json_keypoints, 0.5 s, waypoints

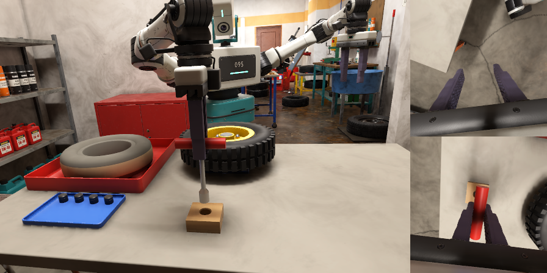R 555 -496 1015, -1 0 -100, -70 72 1, 21. L 469 282 1078, 0 0 -100, -97 25 0, 62. Base. Camera 970 -781 1197, -78 56 -29, 60 80 -6
{"right": {"points": [556.1, -496.6, 1135.2, 569.2, -510.9, 1015.1, 540.8, -481.7, 1015.4]}, "left": {"points": [468.9, 282.3, 1197.9, 429.2, 292.5, 1077.9, 508.3, 272.4, 1077.8]}, "base": [0.0, 0.0, 0.000]}

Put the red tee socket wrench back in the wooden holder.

{"right": {"points": [558.2, -498.5, 1096.4, 564.8, -505.8, 976.4, 550.8, -491.5, 976.5]}, "left": {"points": [468.6, 282.8, 1197.6, 428.7, 292.8, 1077.7, 507.8, 272.8, 1077.5]}, "base": [0.0, -0.1, 0.000]}
